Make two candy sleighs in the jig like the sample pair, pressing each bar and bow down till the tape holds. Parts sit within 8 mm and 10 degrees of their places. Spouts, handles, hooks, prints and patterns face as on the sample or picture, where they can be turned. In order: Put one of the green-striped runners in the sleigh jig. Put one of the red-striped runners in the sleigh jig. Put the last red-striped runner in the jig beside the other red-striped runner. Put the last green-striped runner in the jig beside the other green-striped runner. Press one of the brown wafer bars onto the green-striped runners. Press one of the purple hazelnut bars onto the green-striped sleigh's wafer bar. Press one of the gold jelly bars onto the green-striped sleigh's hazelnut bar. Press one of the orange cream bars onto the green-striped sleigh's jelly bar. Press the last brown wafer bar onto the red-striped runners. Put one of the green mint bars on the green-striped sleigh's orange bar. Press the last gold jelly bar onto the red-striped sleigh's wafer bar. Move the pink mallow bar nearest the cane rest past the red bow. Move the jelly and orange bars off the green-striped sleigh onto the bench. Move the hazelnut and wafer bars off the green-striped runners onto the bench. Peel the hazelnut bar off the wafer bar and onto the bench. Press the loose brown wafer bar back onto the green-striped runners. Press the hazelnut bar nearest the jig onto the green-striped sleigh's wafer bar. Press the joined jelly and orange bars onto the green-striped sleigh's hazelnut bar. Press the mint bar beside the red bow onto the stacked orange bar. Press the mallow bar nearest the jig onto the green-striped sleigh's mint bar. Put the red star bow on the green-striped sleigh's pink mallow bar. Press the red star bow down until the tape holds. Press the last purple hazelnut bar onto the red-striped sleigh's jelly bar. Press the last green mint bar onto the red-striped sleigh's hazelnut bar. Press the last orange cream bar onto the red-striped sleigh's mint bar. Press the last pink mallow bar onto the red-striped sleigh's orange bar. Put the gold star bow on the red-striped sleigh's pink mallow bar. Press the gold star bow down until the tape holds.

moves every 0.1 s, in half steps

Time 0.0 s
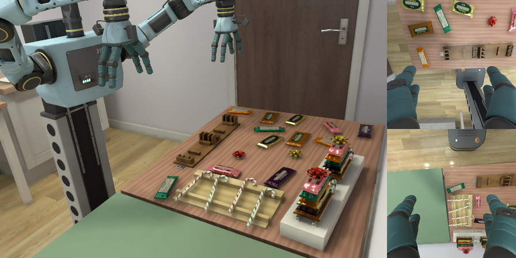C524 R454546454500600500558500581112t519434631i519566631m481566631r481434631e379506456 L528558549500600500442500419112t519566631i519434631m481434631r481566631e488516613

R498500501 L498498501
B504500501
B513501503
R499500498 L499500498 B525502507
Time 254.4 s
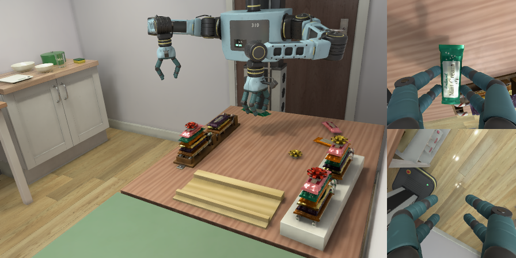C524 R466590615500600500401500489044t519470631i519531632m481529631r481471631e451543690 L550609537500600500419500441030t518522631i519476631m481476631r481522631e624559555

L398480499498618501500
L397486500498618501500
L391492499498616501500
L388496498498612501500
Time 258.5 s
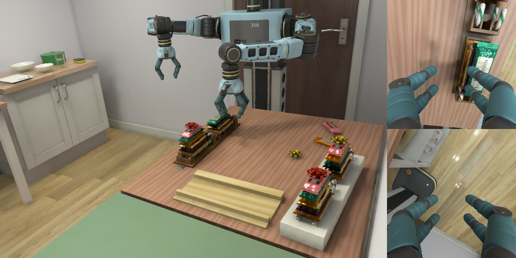C524 R466590615501600500401501489044t519470631i519531632m481529631r481471631e451543690 L532609530500600500408500539048t518532630i519468631m481468631r481532631e604557557

L650512442500444500500
L650514442500440500500
L650514442500438500500
L650514442502438499500
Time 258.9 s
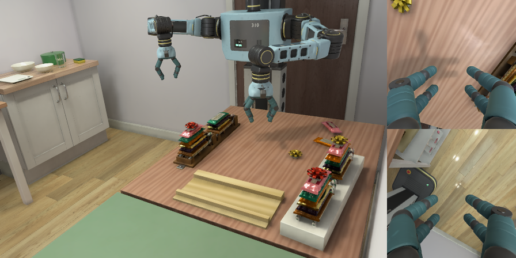C524 R466590615501600500401501489044t519470631i519531632m481529631r481471631e451543690 L556611520499600500400499506048t518532630i519468631m481468631r481532631e625558555

L650514442502438499500
L649514443502438499500
L649518443500440497500
L646520443499442498500
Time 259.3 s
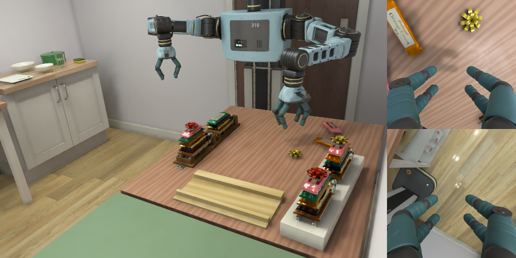C524 R466590615500600500401500489044t519470631i519531632m481529631r481471631e451543690 L578613511499600501403499475048t518532630i519468631m481468631r481532631e640558558

L644530444499446498500
L638540449499450498500
L613550459499460498500
L582550471499470498500
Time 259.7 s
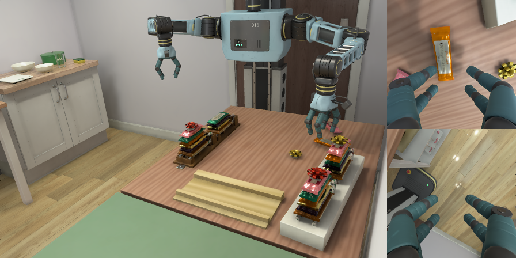C524 R466590615500600500401500489044t519470631i519531632m481529631r481471631e451543690 L603620500499600501417500444048t518532630i519468631m481468631r481532631e649559562

L546536485
L520518493
hold
hold
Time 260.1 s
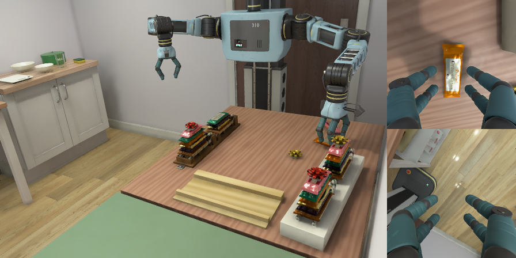C524 R466590615500600500401500489044t519470631i519531632m481529631r481471631e451543690 L609625498500600500422500438048t518532630i519468631m481468631r481532631e650560562

L500498503500500500500
hold
L498508501t500496500i500505500m500505500r500495500
L496528501500502500500
L496536501t500495500
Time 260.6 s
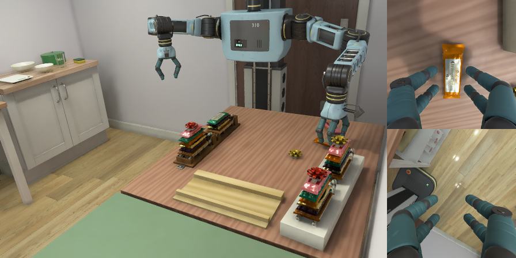C524 R466590615500600500401500489044t519470631i519531632m481529631r481471631e451543690 L609626498500600500421500438043t518530631i519471631m481471631r481529631e649561562

Lt500496500i500505500m500504500r500496500
L498512501t500496500i500505500m500504500r500496500
Lt500496500m500504500r500496500
Lt500496500m500504500r500496500
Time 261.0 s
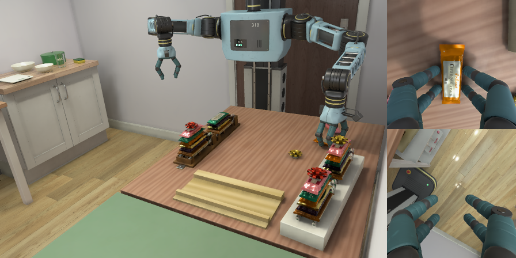C524 R466590615500600500401500489044t519470631i519531632m481529631r481471631e451543690 L609629498500600500421500439036t518525631i519474631m481475631r481526631e648562562

Lt500496500i500505500m500504500r500496500
Lm500499500
L501506502t500501500i500501500m500501500r500500501
Lt500498500i500506499m500506499r500495499
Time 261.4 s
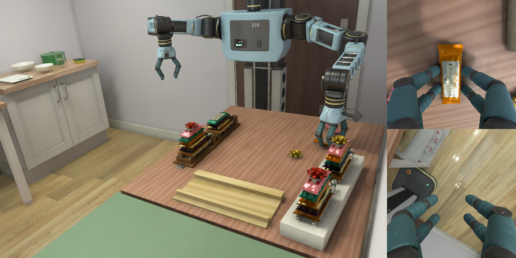C524 R466590615500600500401500489044t519470631i519531632m481529631r481471631e451543690 L608629497500600500421500439034t518524631i519474631m481475631r481524631e648562562

Lt500495498i500511497m500512497r500491497
L501504502t500491498i500514496m500514496r500487496
L501498502
L493482505500498500500
L483460510500494500500t500493498
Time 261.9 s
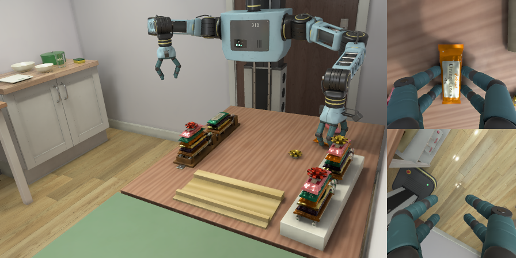C524 R466590615500600500401500489044t519470631i519531632m481529631r481471631e451543690 L608629498500600500421500439030t518522630i519476630m481476631r481523630e648562562

L452444522500480500500e493478493
L412442538500460500500
L379448551500440500500
L363456559500426500500
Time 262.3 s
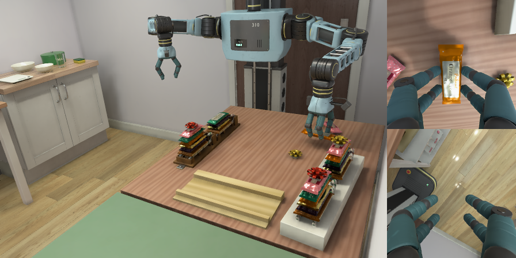C524 R466590615500600500401500489044t519470631i519531632m481529631r481471631e451543690 L599621501500600500430500428030t518522630i519476630m481476631r481523630e646559560

L358462559500416500500
L358466559500408500500
L358466559500404500500
L361464560500402500500
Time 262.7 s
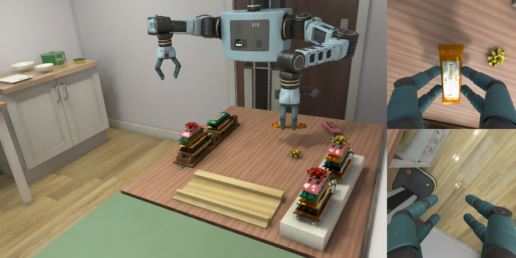C524 R466590615500600500401500489044t519470631i519531632m481529631r481471631e451543690 L573614512501600500479500402030t518522630i519476630m481476631r481523630e635559557

L361466560501402502500
L361466560501402502500
L361466560500404500500
L361468560500406500500
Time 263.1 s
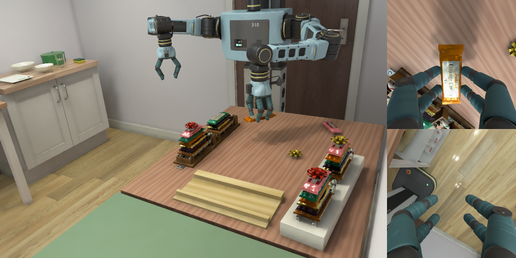C524 R466590615500600500401500489044t519470631i519531632m481529631r481471631e451543690 L549609522501600500534500406030t518522630i519476630m481476631r481523630e618559555

L359470561498410501500
L356472560498414501500
L367482558498426501500
L390494549498442501500
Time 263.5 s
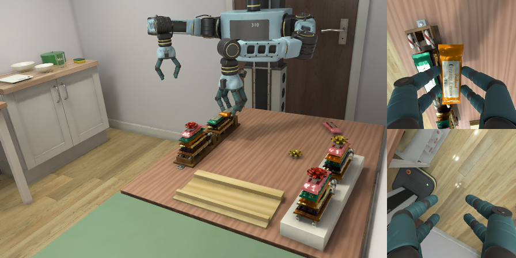C524 R466590615500600500401500489044t519470631i519531632m481529631r481471631e451543690 L526604532501600500575499434030t518522630i519476630m481476631r481523630e597556559

L426502533500462503500
L461504518500480503500
hold
hold
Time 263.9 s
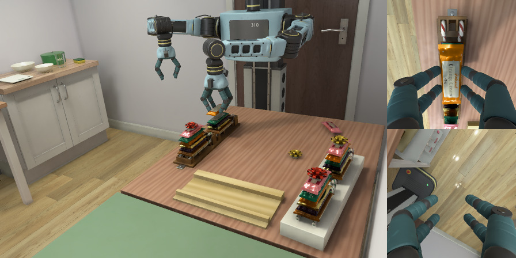C524 R466590615500600500401500489044t519470631i519531632m481529631r481471631e451543690 L516605536501600500585500447030t518522630i519476630m481476631r481523630e587556563

hold
hold
L505512504498504501500
L508524504
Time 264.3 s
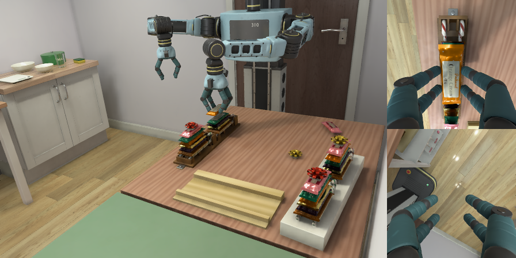C524 R466590615501600500401500489044t519470631i519531632m481529631r481471631e451543690 L515605537500600500585500447030t518522630i519476630m481476631r481523630e588556563

L508528504500504500500
L506524501500502500500
L504516499
L503514500
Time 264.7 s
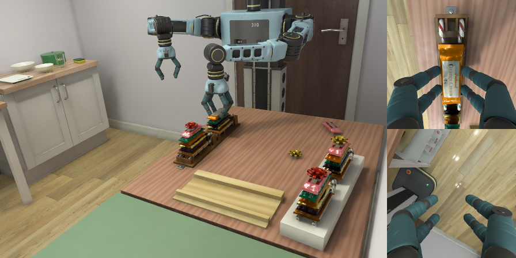C524 R466590615500600500401500489044t519470631i519531632m481529631r481471631e451543690 L516610537500600500584500445030t518522630i519476630m481476631r481523630e588558563

hold
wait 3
Lt500496499i500506499m500506499r500494499
L504502502t500499500i500499500m500499500r500499500
Lt500502500i500498500m500498500r500502500
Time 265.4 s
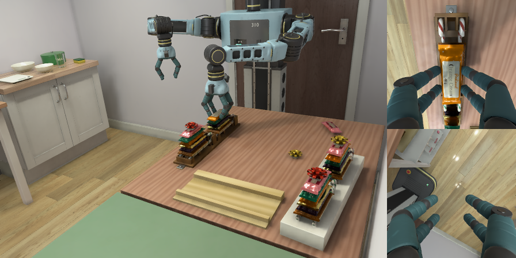C524 R466590615500600500401500489044t519470631i519531632m481529631r481471631e451543690 L516610537500600500584500445032t518523630i519475631m481475631r481524631e588559563

Lt500504500i500496500m500496500r500504500
Lt500508500i500493500m500493500r500507500
L503498500t500508500i500493500r500507500
Li500496500
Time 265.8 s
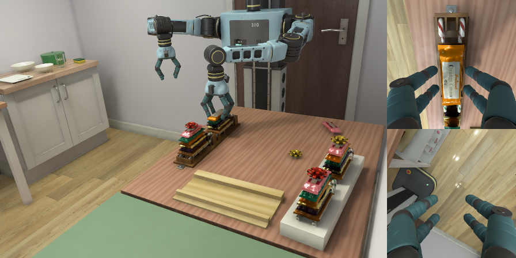C524 R466590615500600500401500489044t519470631i519531632m481529631r481471631e451543690 L516611537500600500584500445046t518531630i519469631m481470631r481530631e589559563

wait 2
L504498502t500500501
L504494502
L504488502
L510472500
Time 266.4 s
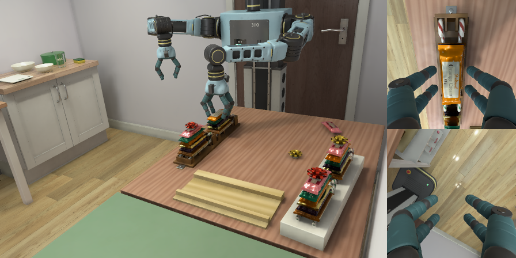C524 R466590615500600500401500489044t519470631i519531632m481529631r481471631e451543690 L516610537500600500584500445048t518532631i519468631m481468631r481532631e589558562

L520450500500498500500
L552444497500494500500
L600460495500488500500
L640488493500480500500
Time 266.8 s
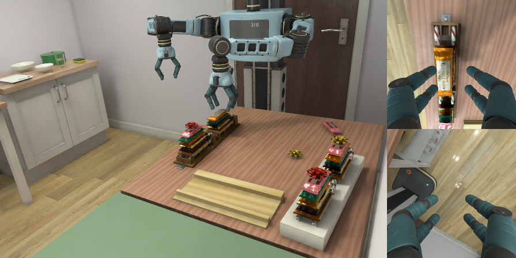C524 R466590615501600500401501489044t519470631i519531632m481529631r481471631e451543690 L523602536500600499585500448048t518532631i519468631m481468631r481532631e596556559

L665512493502476499500
L672526493503474500500e663518487
L670532494502472499500e663514504
L670536494502470499500e655506517
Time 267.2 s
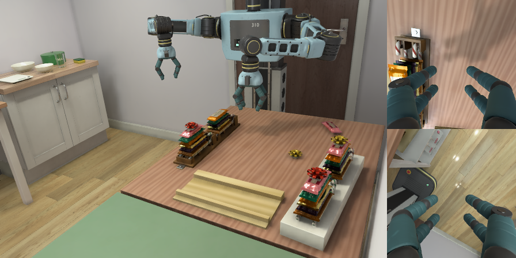C524 R466590615501600500401501489044t519470631i519531632m481529631r481471631e451543690 L550605534499600499592500461048t518532631i519468631m481468631r481532631e624559555

L669536495502470499500
L669538495503468498500
L669538493502468499500
L669538493502470499500
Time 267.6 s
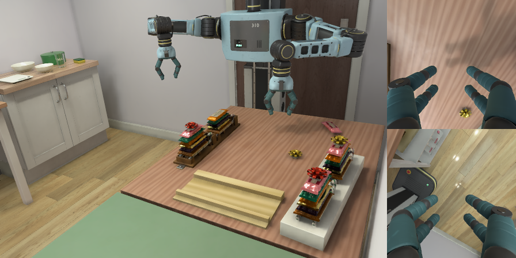C524 R466590615501600500401501489044t519470631i519531632m481529631r481471631e451543690 L577611533499600499597501477048t518532631i519468631m481468631r481532631e649559562

L667538494502472499500
L666538495502472499500
L665540493502474499500
L650540494500478497500
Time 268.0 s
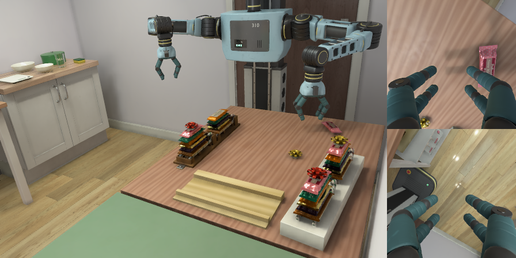C524 R466590615500600500401500489044t519470631i519531632m481529631r481471631e451543690 L605618531499600500600501493048t518532631i519468631m481468631r481532631e668555575

L623538496500484497500
L585528499499488498500
hold
L518506502
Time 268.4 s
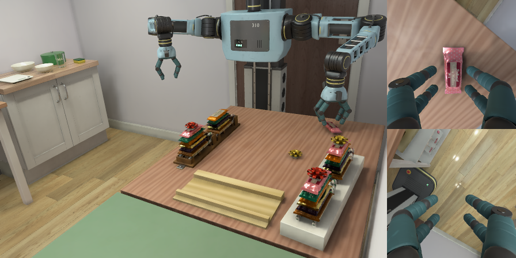C524 R466590615500600500401500489044t519470631i519531632m481529631r481471631e451543690 L622623530499600500600501502048t518532631i519468631m481468631r481532631e675551583

hold
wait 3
L498498501
L497498502
hold
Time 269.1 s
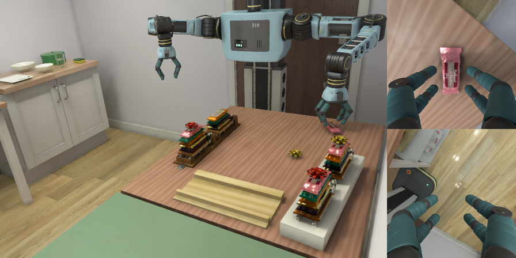C524 R466590615500600500401500489044t519470631i519531632m481529631r481471631e451543690 L622624530500600500600500502048t518532631i519468631m481468631r481532631e675551583

hold
hold
L501520502502498499500t500495500i500505501m500505501r500495501
L500540503
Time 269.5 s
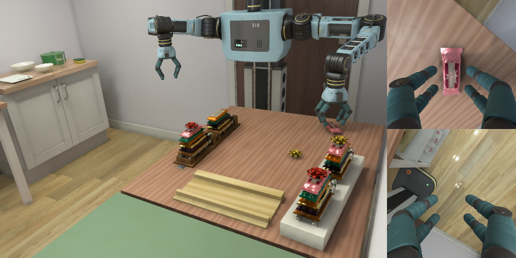C524 R466590615500600500401500489044t519470631i519531632m481529631r481471631e451543690 L622624530500600500600500502047t518531631i519469631m481469631r481531631e675551583

L498540501t500495499
L498524501500498500500t500494500i500505500m500505500r500495500
Lt500495500i500506500m500506500r500494500
Lt500495500i500506500
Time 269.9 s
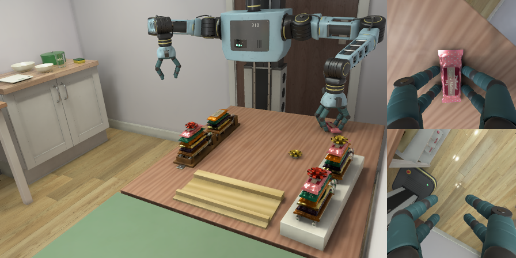C524 R466590615500600500401500489044t519470631i519531632m481529631r481471631e451543690 L621629530500600500600500503034t518524631i519474631m481475631r481525631e674553581

Lt500495500i500506500m500506500r500494500
Lt500499499i500503499m500503499r500498499
Lt500496499i500508498m500508498r500492498
Lt500493497i500513496m500513496r500488496
Lt500491497i500515495m500515495r500486495
Lm500514496r500486496
L504498502t500492498i500514496
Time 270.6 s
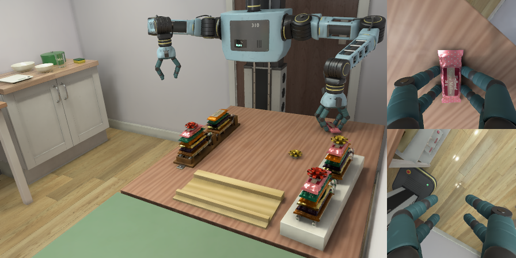C524 R466590615500600500401500489044t519470631i519531632m481529631r481471631e451543690 L621629530500600500600500503030t518522630i519476631m481476631r481523631e674553581

L501490502
L490468503500502500500
L468448503500504500500
L425440505500510500500
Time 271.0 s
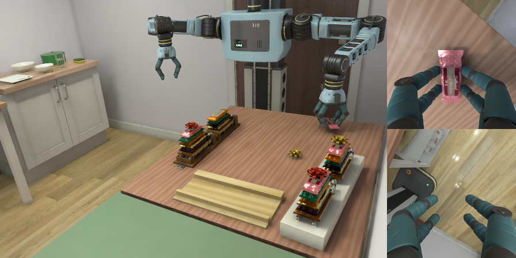C524 R466590615500600500401500489044t519470631i519531632m481529631r481471631e451543690 L619624530500600500600500502030t518522630i519476631m481477631r481523631e674552581

L383444507500516500500
L352452510500520500500e423530422
L340456510500524500500
L338460510500526500500
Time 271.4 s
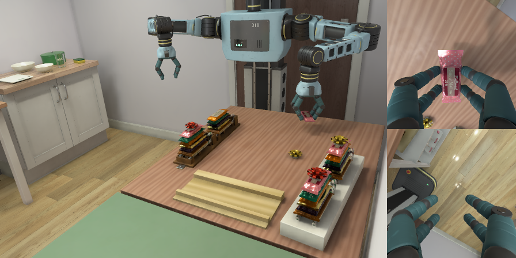C524 R466590615500600500401500489044t519470631i519531632m481529631r481471631e451543690 L595616531500600500600500490030t518522630i519476631m481477631r481523631e664557571

L337460513500530500500
L337460513500530500500
L337460513498530501500
L338462510498530501500
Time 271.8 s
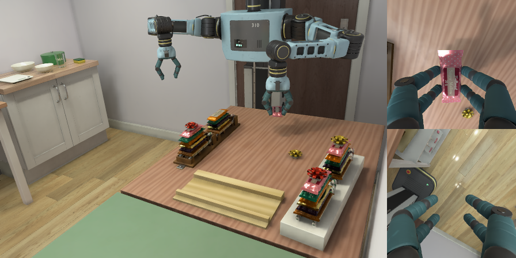C524 R466590615500600500401500489044t519470631i519531632m481529631r481471631e451543690 L568610533501600501596499474030t518522630i519476631m481477631r481523631e642560559

L338462510500530503500
L338462510500530503500
L337464513500530503500
L337468513498528501500
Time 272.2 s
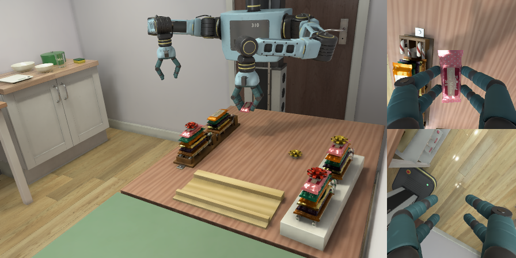C524 R466590615500600500401500489044t519470631i519531632m481529631r481471631e451543690 L540603535501600501590500457030t518522630i519476631m481477631r481523631e616559555

L342474512498524501500
L364484509497520502500
L394496507498514504500
L439502504
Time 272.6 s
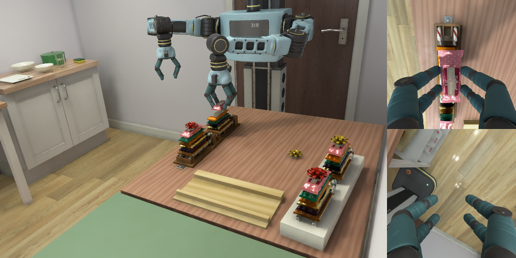C524 R466590615500600500401500489044t519470631i519531632m481529631r481471631e451543690 L518601537501600501585499447030t518522630i519476631m481477631r481523631e591555561

L474504501
hold
L502500499498500501500
hold
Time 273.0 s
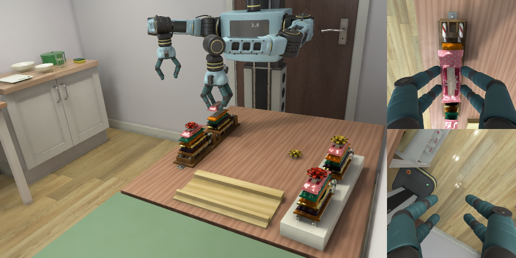C524 R466590615500600500401500489044t519470631i519531632m481529631r481471631e451543690 L516602537500600500585500447030t518522630i519476631m481477631r481523631e588555563

hold
L503500500
L504506499500502500500
L507520500498504501500
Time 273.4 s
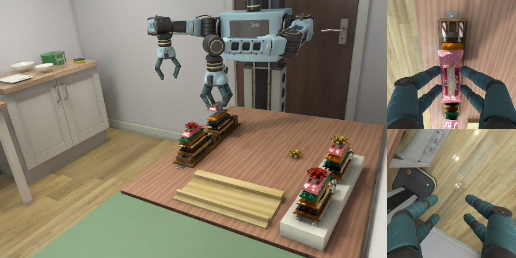C524 R466590615500600500401500489044t519470631i519531632m481529631r481471631e451543690 L516602537501600500584500447030t518522630i519476631m481477631r481523631e587555563

L509528499498506501500
L507526500
L506520501501502502500
L504516502
